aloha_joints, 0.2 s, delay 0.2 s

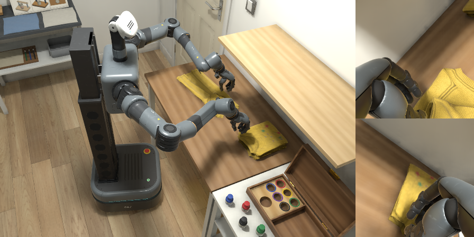R joints 66 79 -74 115 59 -52 55, 618 -227 95, -2 0 -100, 99 16 -2, 8, tips 17 34 123, 25 59 125, 6 59 124, -14 60 121. L joints 76 55 -79 109 54 -72 81, 620 83 90, -8 -1 -100, -99 -7 8, 21, tips 17 -28 124, 25 -65 125, 6 -66 125, -14 -66 121. Torso joints 510. Base. Camera 166 -1276 1300, 9 68 -72, 99 -10 3
[1.322, 0.964, -1.372, 1.895, 0.942, -1.254, 1.413, 0.21, 0.017, -0.028, 0.124, 0.025, -0.065, 0.125, 0.006, -0.066, 0.125, -0.014, -0.066, 0.121, 1.157, 1.379, -1.293, 2.007, 1.033, -0.903, 0.954, 0.08, 0.017, 0.034, 0.123, 0.025, 0.059, 0.125, 0.006, 0.059, 0.124, -0.014, 0.060, 0.121, 0.510, 0.000, 0.000, 0.000]

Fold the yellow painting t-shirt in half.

[1.268, 1.119, -1.347, 2.010, 0.944, -1.160, 1.303, 0.36, 0.017, -0.021, 0.124, 0.026, -0.072, 0.125, 0.006, -0.073, 0.125, -0.015, -0.073, 0.121, 1.165, 1.366, -1.285, 2.071, 1.035, -0.915, 0.922, 0.36, 0.017, 0.021, 0.123, 0.026, 0.073, 0.125, 0.006, 0.072, 0.124, -0.015, 0.072, 0.121, 0.510, 0.000, 0.000, 0.000]
